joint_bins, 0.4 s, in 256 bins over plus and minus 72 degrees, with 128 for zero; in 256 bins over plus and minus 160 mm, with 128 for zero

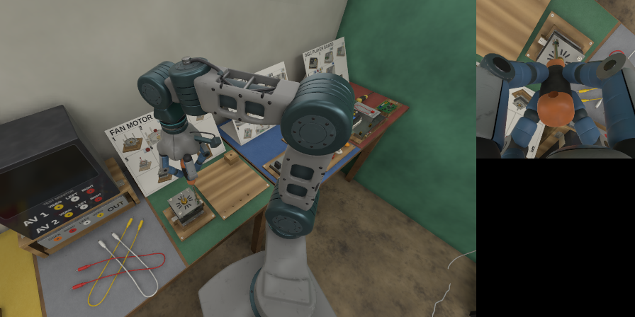R joints 30 -76 -5 105 1 80 -52, 415 130 1092, 0 0 -100, -12 99 0, 27, tips 0 -24 157, 24 0 157, 0 23 157, -22 0 157. Torso joints 593. Base. Camera 13 134 1563, 62 -24 -75, -37 -93 0

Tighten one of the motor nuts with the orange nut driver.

122 135 125 132 128 127 211 20 128 124 131 135 128 132 128 134 132 121 128 132 128 128 128 128
